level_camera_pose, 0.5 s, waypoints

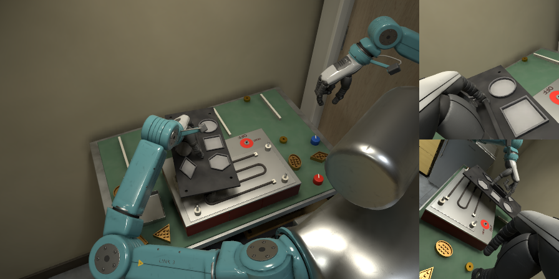R 319 638 735, 0 100 0, -99 0 -13, 13, tips 15 27 124, 15 67 125, 6 43 74. L -58 709 651, 41 90 10, 22 1 -98, 51, tips 14 -1 126, 15 -89 126, 6 -45 63. Base. Camera 1683, -2 73 68, 100 3 0
R580660434500600500401500487013t500500500i500500500m500500500 L486677413541590510522501402051t500500500i500500500m500500500 B500500500

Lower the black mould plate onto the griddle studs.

L498674403540590485463501407035t505463498i503539494
